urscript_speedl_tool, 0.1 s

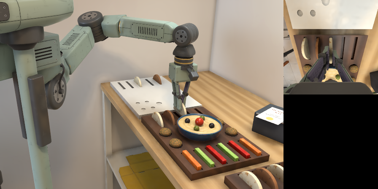R 145 442 1002, 0 100 0, 93 0 37, 8. Base. Camera 517, 1 38 93, 100 -2 0

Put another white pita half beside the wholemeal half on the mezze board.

speedl(in_tool([-0.007, -0.002, 0.004, 0.00, 0.00, 0.00]), a=5)
rq_move(242)
set_base([0.000, 0.000, 0.00])
